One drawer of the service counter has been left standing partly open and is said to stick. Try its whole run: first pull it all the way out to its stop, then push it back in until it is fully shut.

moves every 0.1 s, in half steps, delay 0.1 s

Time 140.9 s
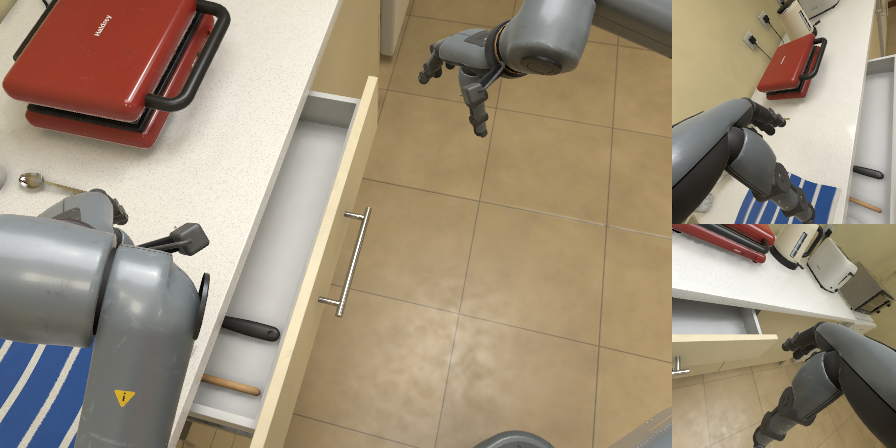C561 R531663388499600501449499586096t517487622i529606624m506607625r482607621e630642361 L441630310500600499550499414096t517513622i529394623m506393625r482393621e448639219

hold
R500506494504496505500t500506502i499494501m500494500r501494500
R500514483508492510500t500511502i499489501m500488500r501488500
R501526470511486517500t500512501i499488501m500488500r501488500
R500536457515482522500t500512500i499488500m500488500r501489500
R498544447519480525500t500510500i499488500m500488500r501488500
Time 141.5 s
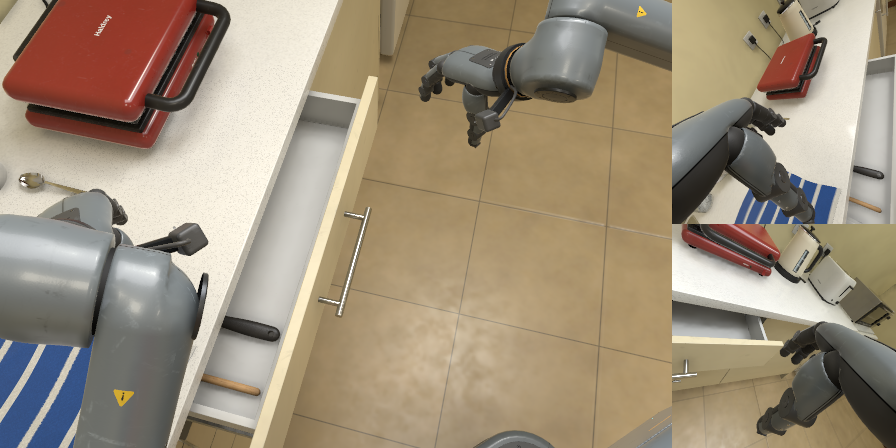C561 R530668383487599509442485580075t517501624i528592625m506593625r483593621e639645359 L441630310500600499550499414096t517513622i529394623m506393625r482393621e448639219

R496550441519478527500t500511500i499489500m500488500r501488500
R492556438520478527500t500503500i500500499m500497500r501494500
R490558439519478525500t500510500i500496500m500499500r500496500
R487558443517478526500t500501500m500497500
R486558445517480526500t500503500i499494500m500495500r500496500
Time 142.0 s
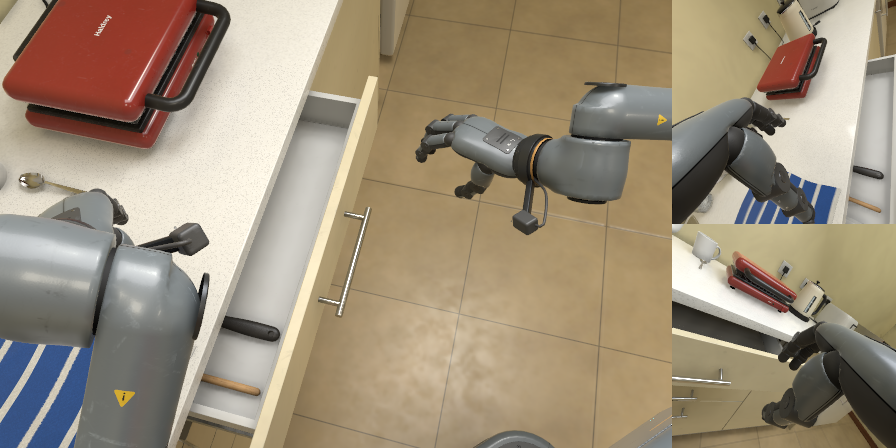C561 R527683367460589522435456561053t517513624i527581625m506584625r484582621e652653352 L441630310500600499550499414096t517513622i529394623m506393625r482393621e448639219

R485554452516482524500t500502500m500495500
R483550457515482520500t500511499i500495500m500498500
R479546459514482518500t500500499i500499500m500498500e510604466
R475540465513482516500t500499500i500501500m500499500e507670428
R480536478511488517500t500497500e501674402
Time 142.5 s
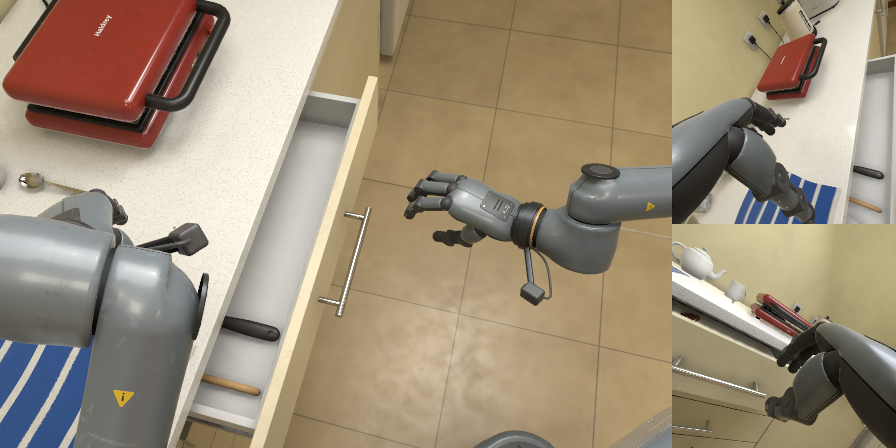C561 R521696355440577524435436542046t517516623i526577625m506579625r485579621e655679342 L441630310500600499550499414096t517513622i529394623m506393625r482393621e448639219

R484534487511490517500i500501500e494628405
R476538484513488516500e487592421
R461548484515484520500e475570439
R452554487516482524500e469548465
R453552496516482524500e465526493
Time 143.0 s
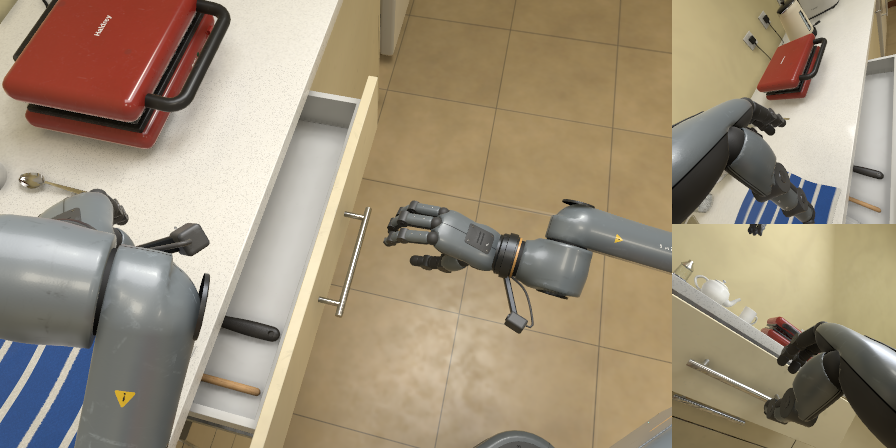C561 R512708351425561525444421525047t517515623i526578625m506579625r485579621e650704323 L441630310500600499550499414096t517513622i529394623m506393625r482393621e448639219

R457540500515484520500
R463530504511488515500
R474518504506494509500
R488508503
R498500501500498500500
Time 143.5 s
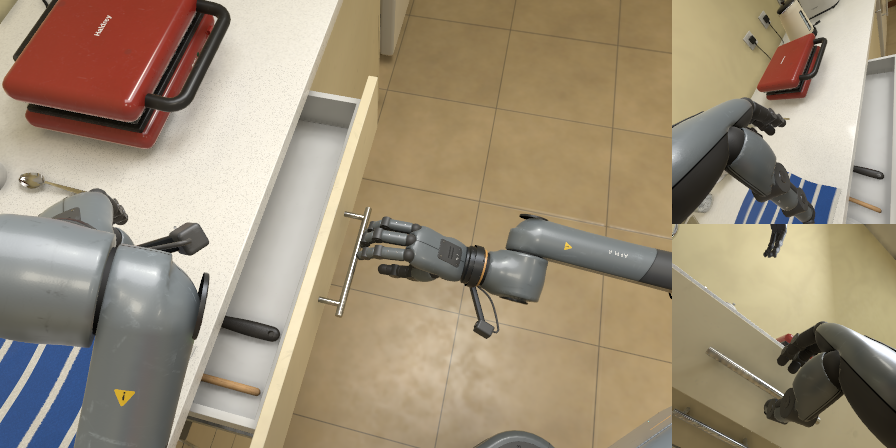C561 R503715352416550523452413513047t517515623i526578625m506579625r485579621e642706326 L441630310500600499550499414096t517513622i529394623m506393625r482393621e448639219

R500498500
hold
R494504502t500504500i500496500m500495500r500495500
R483510507t500505500i500495500
R471516509500502500500i500495500m500495500r500495500
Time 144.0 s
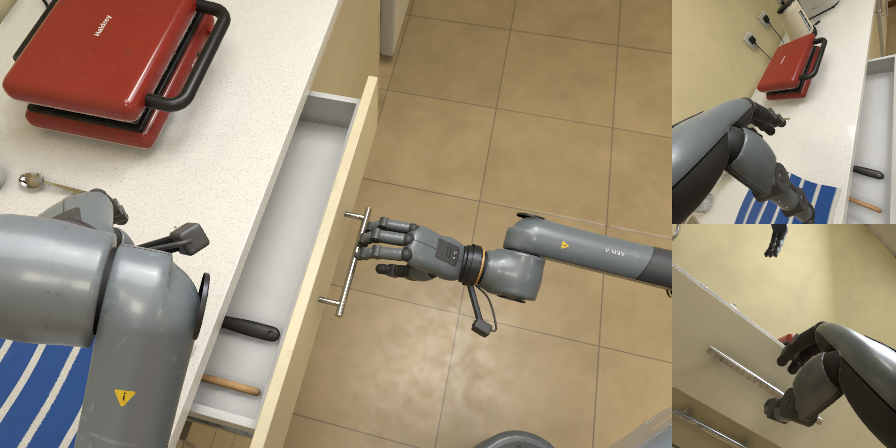C561 R501716352416550522452413513040t517518623i526575625m506575625r485575621e640706327 L441630310500600499550499414096t517513622i529394623m506393625r482393621e448639219

R466518512t500504500i500495500m500495500r500495500
R468518511t500504500i500495500m500495500r500495500
R477514507i500495500m500495500r500494500
R485510506t500504500i500495500m500495500r500494500
R491506504t500504500i500495500m500495500r501494500
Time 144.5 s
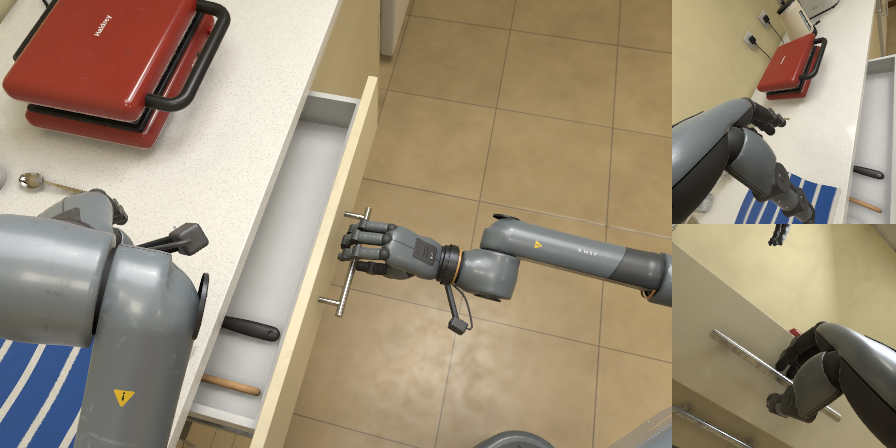C561 R494720355416550522452413513028t517523623i525568625m506567625r486567621e633708328 L441630310500600499550499414096t517513622i529394623m506393625r482393621e448639219

R494502502t500504500i500495500m500495500r501494500
Rt500504500i500495500m500495500r501494500
Rt500504500i500495500m500495500r501494500
R500500500t500504500i500495500m500495500r501494500
Rt500505500i500495500m500494500r501494500
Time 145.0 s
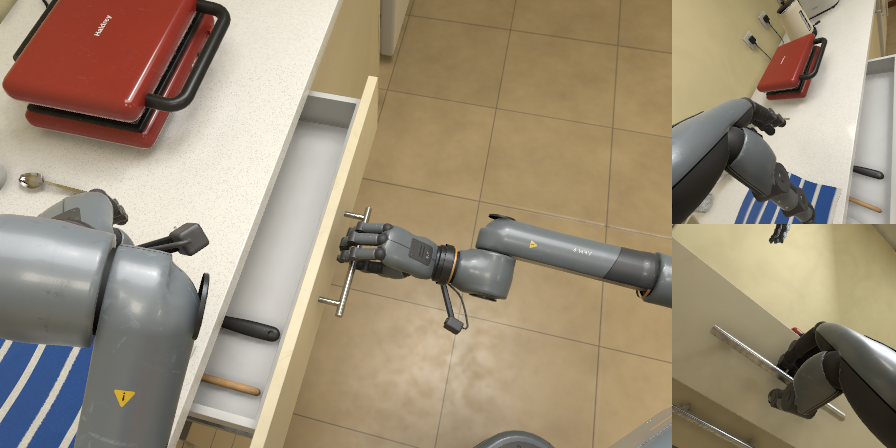C561 R493720355416550522452413513014t517529624i525560625m506560625r486558621e632708328 L441630310500600499550499414096t517513622i529394623m506393625r482393621e448639219

Rt500505500i500495500m500494500r501494500
Rt500505500i500495500m500494500
Rt500505500i499494500m500495500
R506500500t500505500r500499499
R517500495t500505500r500499499
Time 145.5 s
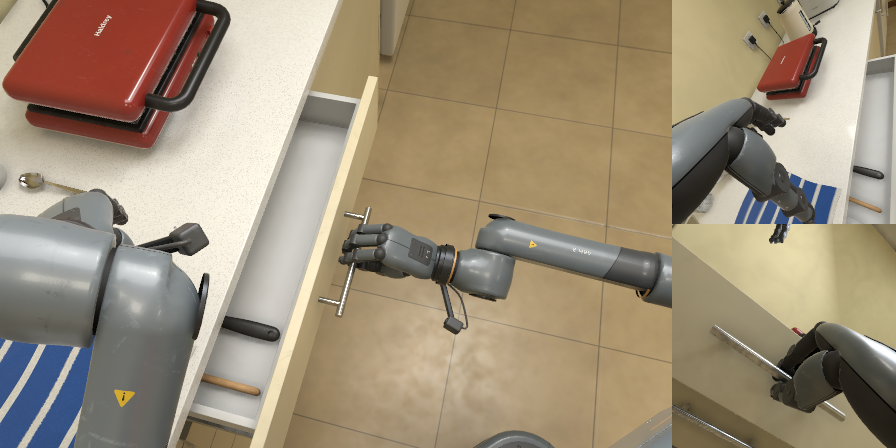C561 R493720355416550522452413513000t517537624i524554626m506551625r487553622e632708329 L441630310500600499550499414096t517513622i529394623m506393625r482393621e448639219

R533500491t500505500i500498499
R557500486t500503499i499493498m500498499r500497499
R578500479t501515494i499486495m500494497r500495498e571484484
R595500474t503526488i498479491m500490495r501493497e587474475
R603500473t504530484i498477489m500490494r501492497e593468464
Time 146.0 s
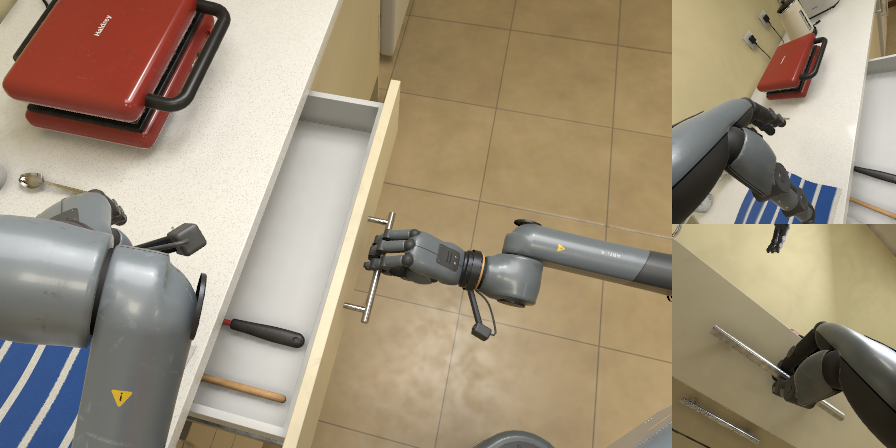C561 R509720351416550523452413513000t517541623i524553626m506549624r487553622e647705325 L441630310500600499550499414096t517513622i529394623m506393625r482393621e448639219

R605500472m500491495e594460460
R603498473 L501498497
R603498473i498480491
R602498474
R602498474
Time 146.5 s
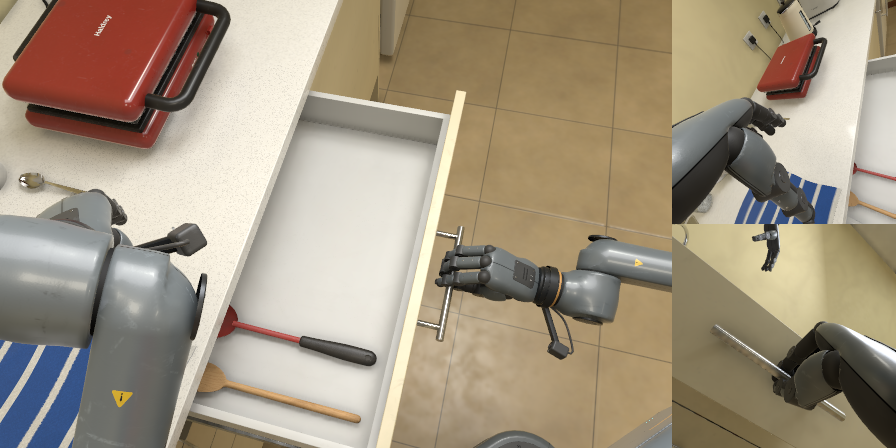C561 R537720343417550522451414513000t517541622i524552625m506548624r487551621e670691314 L441630310500600499550499414096t517513622i529394623m506393625r482393621e448639219

R598498475 L503500501
R588498477
R574498481
R559498485
R546498490
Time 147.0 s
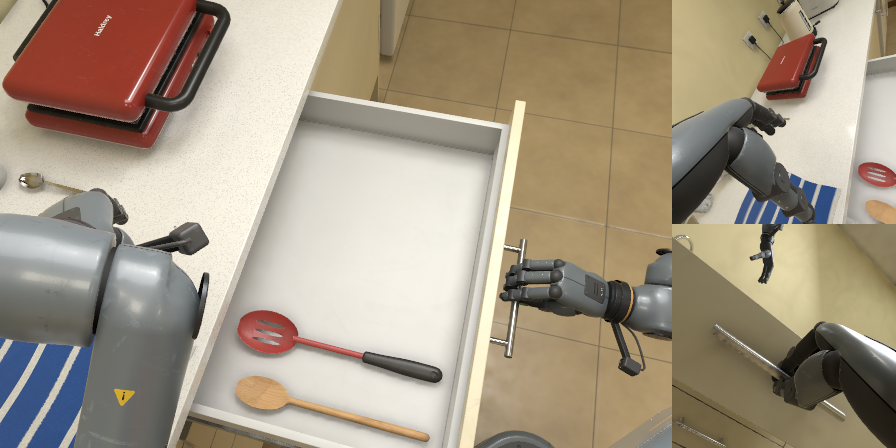C561 R559720337416550522451414513000t517540623i524552625m506547623r487551621e683673306 L441630310500600499550499414096t517513622i529394623m506393625r482393621e448639219

R537498491
R534498493
R532498493
R529498492
R527498493 L502498499
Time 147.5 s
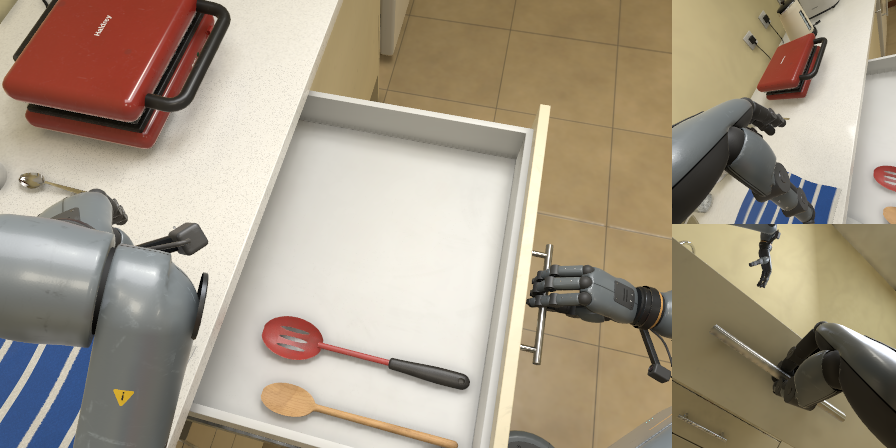C561 R567720335416550522451413512000t517540623i524552625m506547623r487551621e686665304 L441630310500600499550499414096t517513622i529394623m506393625r482393621e448639219

R526498494
R526498494
R524498495
R520498496
R520498496
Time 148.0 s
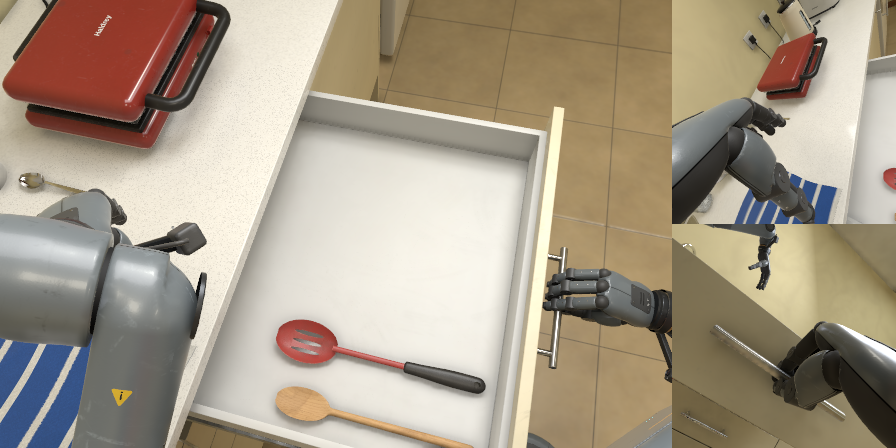C561 R572720334416550522451414512000t517541622i524552625m506548624r487551622e687661303 L440631310500600499550499414096t517513622i529394623m506393625r482393621e448639219

L507496497
L510494498
hold
L508496499
R512498497
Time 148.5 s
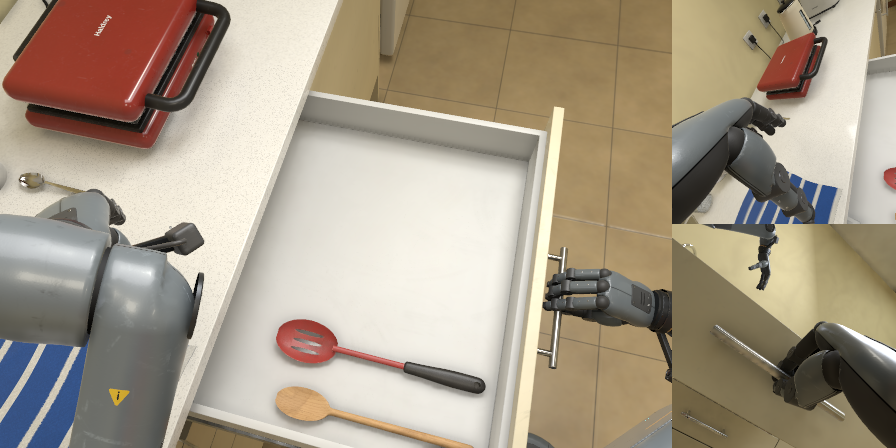C561 R572720334416550522451414512000t517541622i524553625m506548624r487552622e687661303 L440631310500600499550499414096t517513622i529394623m506393625r482393621e448639219

R496498502
R473498507
R441500515 L501498497
R413498525t505530485r500498499
R393492529t505530485r500499499
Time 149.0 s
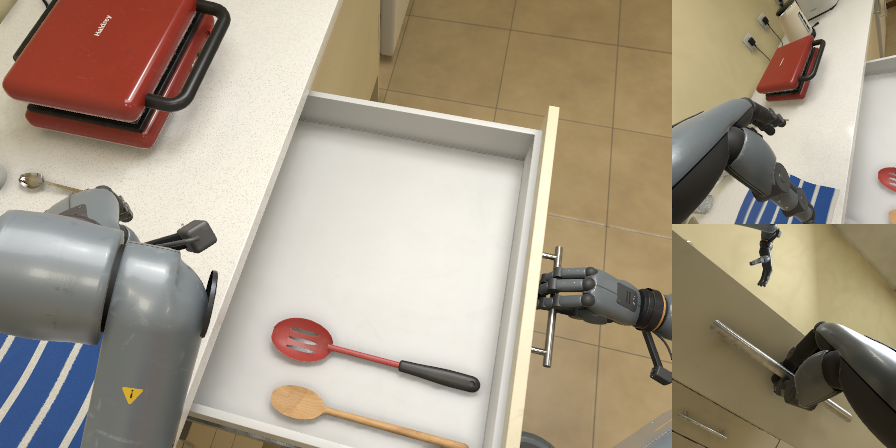C561 R562721337416550523452413513000t516541622i524548624m506546623r487546619e684672304 L442630311500600499550499413096t517513622i529394623m506393625r482393621e448639219

R388492527t505529485i499483491
R388490527r500499500
R392490527
R396492525
R398492525
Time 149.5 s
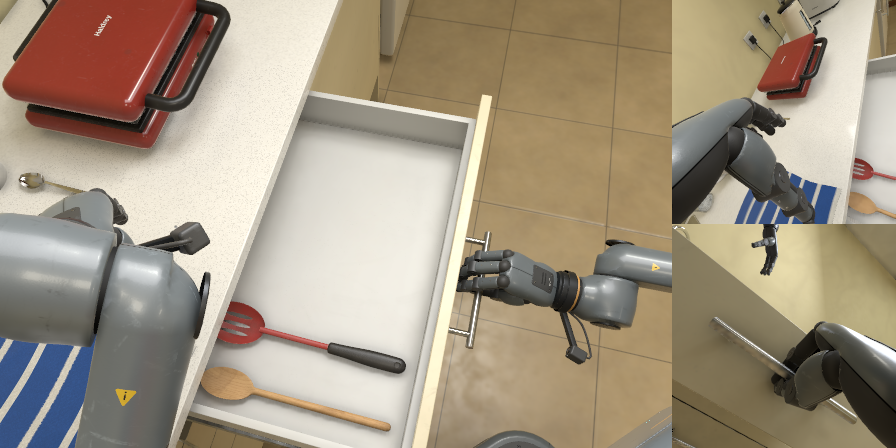C561 R532721345416549522452413513000t516541622i524548624m506547623r488545619e667694315 L441630310500600499550499414096t517513622i529394623m506393625r482393621e448639219

R402492525r500499500
R400492526
R398492524
R398492524r500499500
R398492526 L498500496
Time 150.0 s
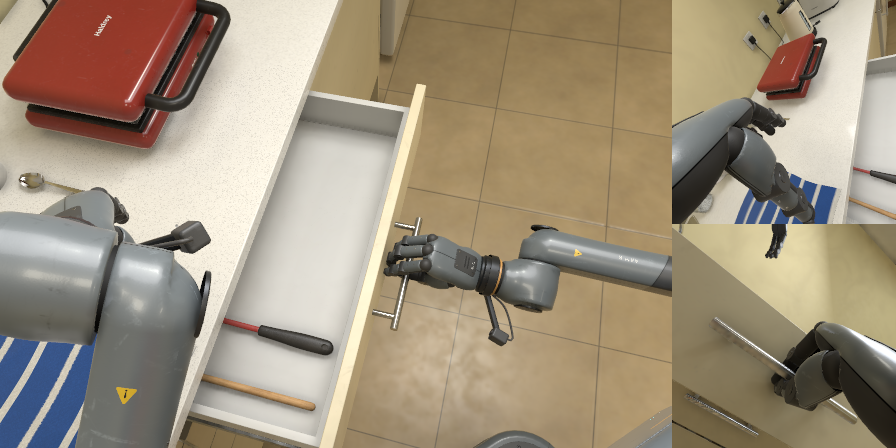C561 R507721352416549522453413513000t515541622i524548624m506547623r488544619e648705323 L441630310500600499550499414096t517513622i529394623m506393625r482393621e448639219

R398492526
R398492526
R398492526
R398492526
R405492526
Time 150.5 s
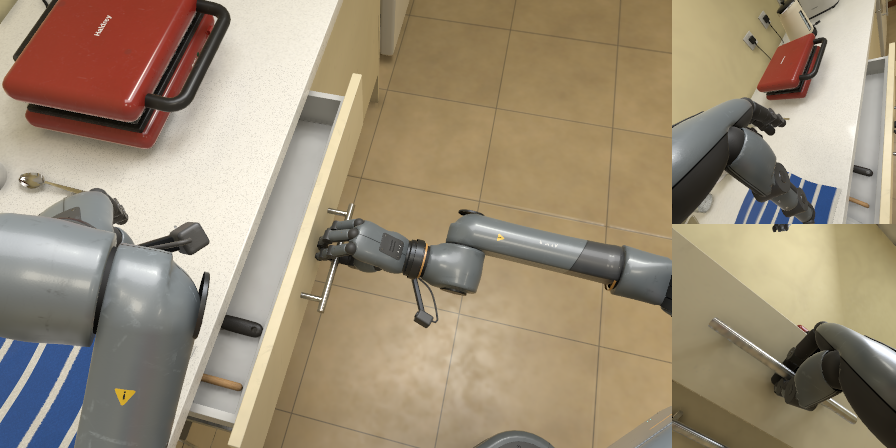C561 R476721360416549522453413513000t515541622i524548624m506547623r488544619e614707333 L441630310500600499550499414096t517513622i529394623m506393625r482393621e448639219

R415492524
R428492521e421470519
R444492516e436468518
R456492514e451474511
R467492509e460478508
